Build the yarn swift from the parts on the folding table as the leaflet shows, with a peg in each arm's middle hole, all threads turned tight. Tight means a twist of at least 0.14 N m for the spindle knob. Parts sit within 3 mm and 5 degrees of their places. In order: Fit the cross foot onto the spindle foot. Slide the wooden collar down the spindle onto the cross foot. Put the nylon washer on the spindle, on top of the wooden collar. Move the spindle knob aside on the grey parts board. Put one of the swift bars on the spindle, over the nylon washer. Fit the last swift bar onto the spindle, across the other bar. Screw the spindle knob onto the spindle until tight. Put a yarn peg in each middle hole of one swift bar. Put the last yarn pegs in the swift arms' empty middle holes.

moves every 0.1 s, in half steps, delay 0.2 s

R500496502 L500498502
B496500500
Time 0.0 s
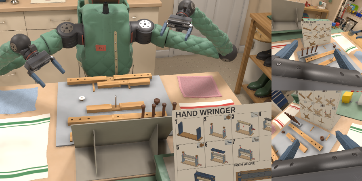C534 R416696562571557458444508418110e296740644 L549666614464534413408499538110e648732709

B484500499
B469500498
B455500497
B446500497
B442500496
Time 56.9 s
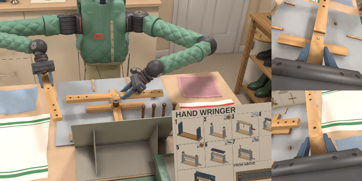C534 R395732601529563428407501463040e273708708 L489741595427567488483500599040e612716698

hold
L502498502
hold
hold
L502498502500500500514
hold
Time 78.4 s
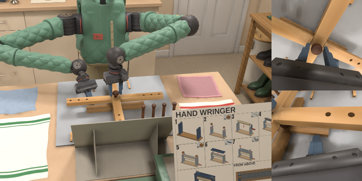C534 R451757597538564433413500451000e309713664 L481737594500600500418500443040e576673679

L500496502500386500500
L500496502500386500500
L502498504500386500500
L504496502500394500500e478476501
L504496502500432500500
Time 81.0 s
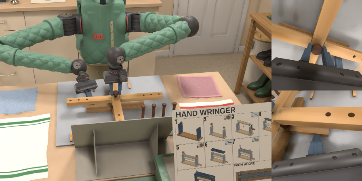C534 R451757597538564433413500451000e309713664 L481737594500600500400500494030e577678678

L502498502500614500500
L502498502500614500500e493530486
L502498502500614500500
L502498504500612500500
L502498504500616500500
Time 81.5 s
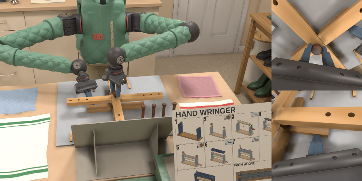C534 R451757597538564433413500451000e309712664 L481737594500600500444500583030e578684676

L502498502500614500500e493526490
L502498502500614500500
L502498502500612500500
L502498502500614502500
L502498502500614502500e493524490
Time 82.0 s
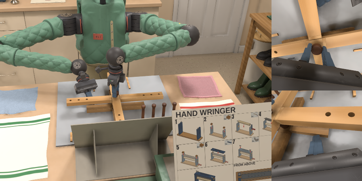C534 R451757597538564433413500451000e309713664 L481738594500600500545500590030e579690675

L502498502500612500500
L500498502500612500500
L500498502500616500500
L502498502500612502500
L502498504500614502500e493520492
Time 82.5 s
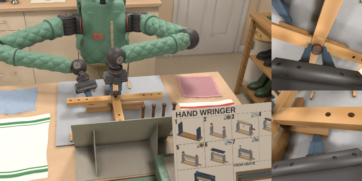C534 R451757597538564433413500451000e309713664 L481738594500600501600500507030e579694674

L502498504500606500500
L500498504500566500500
L500498502500528500500
hold
hold
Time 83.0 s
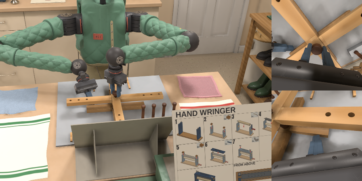C534 R451757597538564433413500451000e309713664 L481738594501600500573500432030e579697673

R502498502 L502496502500498500510
hold
hold
hold
L502498504500492502500
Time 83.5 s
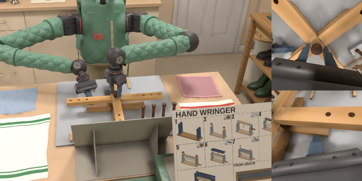C534 R451757597538564433413500451000e309713664 L481738594501600500573500432040e579697673

L502498504500454502500
L502498502500412500500
L500496502500392500500e488490495
L500496502500388500500
L502496502500388500500
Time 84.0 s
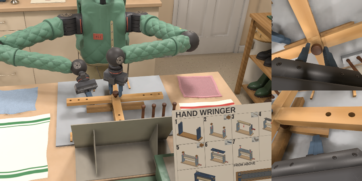C534 R451757597538564433413500451000e309713664 L481738594500600500598500478040e579695674

L502498502500384500500
L502498502500386500500e492490497
L502496502500384500500
L502494504498388500500
L502498504498386500500
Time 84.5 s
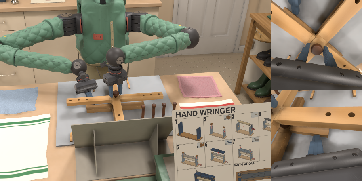C534 R451757597538564433413500451000e309712664 L481738594500600501568500573040e579690674

L502498502500386500500e490490497
L502496502500386502500
L502496502500384500500
L502498502500384500500e488486497
L500496502500386500500
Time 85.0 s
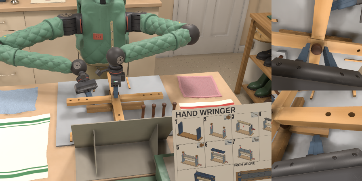C534 R451757597538564433413500451000e309713664 L481738594500600500471500596040e579686676

L502494502498384500500
L502498504500388500500
L502498502500386500500e486486497
L502496502500386500500
R502496502 L502496502500386500500
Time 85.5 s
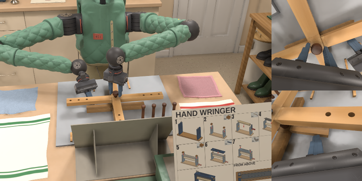C534 R451757597538564433413500451000e309713664 L481738594500600500403500524040e578680677

L502496502498384500500e484480499
L502496502498386500500
L502496504500388500500
L502496502500386500500e480480497
L502498502500386500500
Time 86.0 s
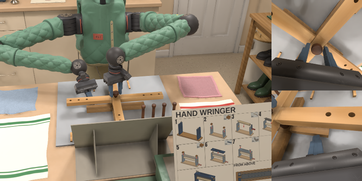C534 R451757597538564433413500451000e309713664 L481738594500600499431500428040e576672679

L500496502500386500500
L502498504500388500500e476478496
L502496502500396500500
L502496502500432500500
L502496502500472500500
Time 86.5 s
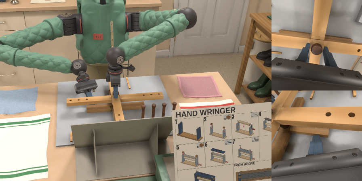C534 R451757597538564433413500451000e309713664 L481738594501600500525500403040e572664681

hold
L502498504500500502460
hold
hold
hold
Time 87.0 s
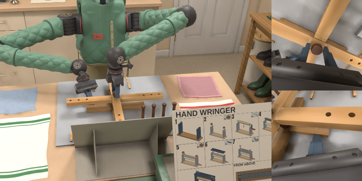C534 R451757597538564433413500451000e309713664 L481738594500600500537500407031e572663681

L500496502500508500500
L500496502500548500500
L502496502500588500500
L502498502500610500500
L502498502500614500500e503540484
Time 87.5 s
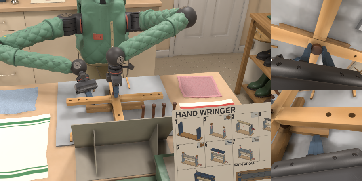C534 R451757597538564433413500451000e309713664 L481738594500600500505500400030e573666680

L502496502500614500500
L502496504500616502500
L502496502500614502500
L502496502500612500500e499536486
L500498502500614500500
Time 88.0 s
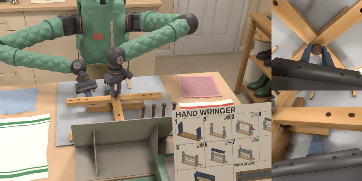C534 R451757597538564433413500451000e309713664 L481738594500600500416500445030e576675678

L500496504500614502500
L502496504500616502500e499536486
L502496502500614502500
L502498502500616502500
L502498502500616502500
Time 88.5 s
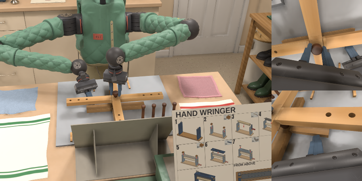C534 R451757597538564433413500451000e309713664 L481738594500600500410500544030e578681677

L502496504500614502500e495530488
L502498504500614500500
L502496504500614500500
L502496502502614500500
L502496502502614500500e489524487
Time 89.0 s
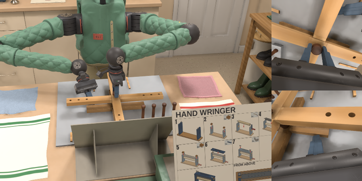C534 R451757597538564433413500451000e309713664 L481738594500600499494501600030e579687676

L502498504500616500500
L502496504500614500500
L502496502500614498500
L502498502500614498500e487522487
L502498502500614500500
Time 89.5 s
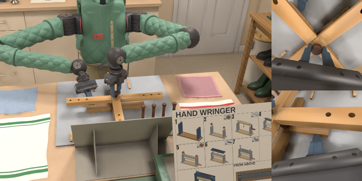C534 R451757597538564433413500451000e309713664 L481738594500600500583500556030e579693674

L502498504500616500500
L502496502500616498500
L502496502500616498500e487516489
L502498502500606498500
L502498502500568500500
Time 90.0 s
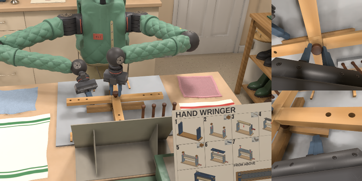C534 R451757597538564433413500451000e309713664 L481738594500600500590500456030e579696673

hold
hold
hold
L500496502498500500510
hold
L502496502
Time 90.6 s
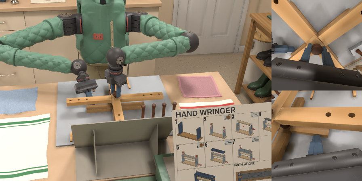C534 R451757597538564433413500451000e309713664 L481738594500600501573500432030e579697673

hold
L502498504500476500500
L502498504500432500500
L502496502500398500500e490494495
L502496502500388500500
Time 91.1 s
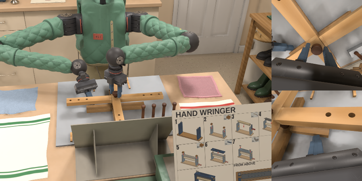C534 R451757597538564433413500451000e309713664 L481738594500600500586500449040e579697673

L500496502500384500500
L500498502500386500500e492494497
L502496502500386500500
L502496504500388500500
L502496504500384500500e490488497
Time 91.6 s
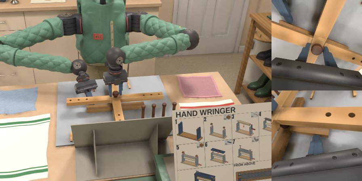C534 R451757597538564433413500451000e309713664 L481738594500600501588500548040e579693674

L502496502498384500500
L502496502498386500500
L502498502500388500500
L502496502500388500500e490488497
L502496502500384500500
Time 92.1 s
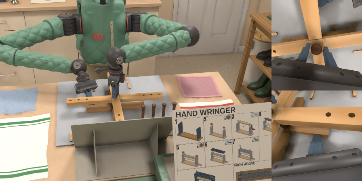C534 R451757597538564433413500451000e309713664 L481738594500600500503500600040e579688675

L502496502498386500500
L502498502498386500500e488486497
L502496502500386500500
L502496504500388500500
L502498502498384500500e486484497
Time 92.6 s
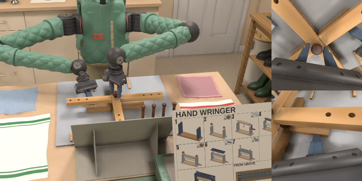C534 R451757597538564433413500451000e309713664 L481738594500600500415500553040e578682676

L502496502498386500500
L502496502500386500500
L502496502500388502500e484484497
L502498502500388500500
L502498504500386500500
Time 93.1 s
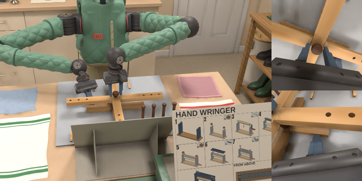C534 R451757597538564433413500451000e309713664 L481738594500600500412500453040e577675678

L500496504500386500500
L500496504500386500500e478476499
L502496502500384500500
L502496502500388500500
L502496502500414500500
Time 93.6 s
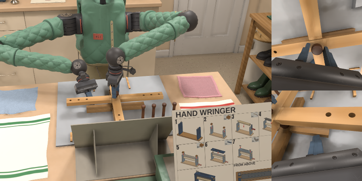C534 R451757597538564433413500451000e309713664 L481738594500600500497500400040e574667680

L502498502500454500500
hold
hold
L502496502500502500460
hold
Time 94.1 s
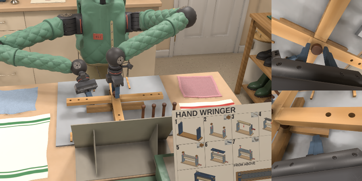C534 R451757597538564433413500451000e309713664 L481738594500600501536500407040e572664681

hold
hold
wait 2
L502498504500524500500
L502498504500568500500
L502498502500600500500
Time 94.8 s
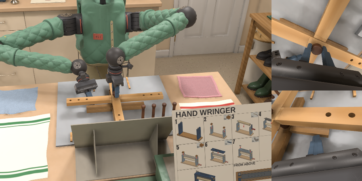C534 R451757597538564433413500451000e309713664 L481738594500600500534500406030e573664681

L502498502500614500500e503542482
L502498502500616500500
L500498504500614500500
L500498504500614502500
L500498502500614502500e501538486
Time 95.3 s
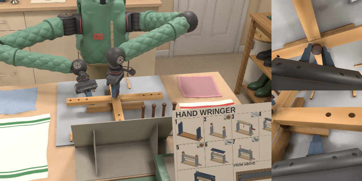C534 R451757597538564433413500451000e309713664 L481738594501600500445500417030e576673679

L502498502500614500500
L502498502500614500500
L502498504500614500500
L502498502500614500500
L502498502500614500500e495530488
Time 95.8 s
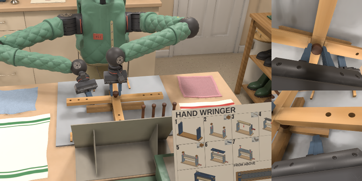C534 R451757597538564433413500451000e309713664 L481738594500600500400500505030e578680677

L502498502500616500500
L502498504500614500500
L502498504500612500500
L502498502502612500500e493528488
L502498502502616500500
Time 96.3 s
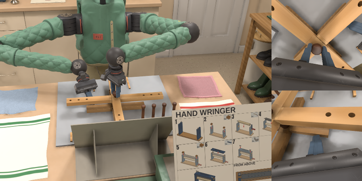C534 R451757597538564433413500451000e309713664 L481738594500600499454501589030e579686676

L502498504500616500500
L502498504500614500500
L502498502502612500500e491526489
L502498502502612500500
L502498504500614500500
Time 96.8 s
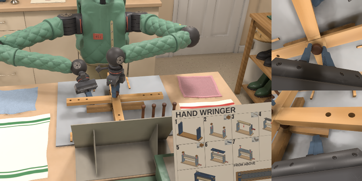C534 R451757597538564433413500451000e309713664 L481738594500600500554500584030e579691675

L502498504500614500500e491522489
L502498502500614500500
L502498502500614500500
L502498502500616500500
L500498502500614500500e487516489
